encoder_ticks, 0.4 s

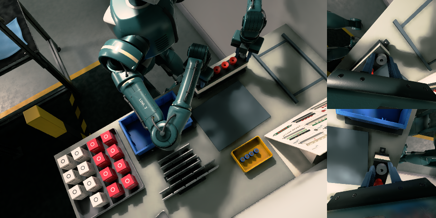R joints 87 36 -80 133 94 -97 -162, 296 -99 108, 0 0 -100, -98 20 0, 36. L joints 94 30 -89 105 94 -92 163, 424 83 110, 0 0 -100, 100 -3 0, 36. Torso joints 359. Base. Camera 479 -546 1028, -26 28 -92, 89 43 -13
3042,2463,1137,3561,3122,940,206,36,3122,2393,1036,3246,3121,1001,3907,36,359,0,0,2048

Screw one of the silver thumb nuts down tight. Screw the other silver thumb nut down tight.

3042,2463,1138,3561,3122,938,178,0,3122,2391,1036,3246,3121,1000,3936,0,359,0,0,2048
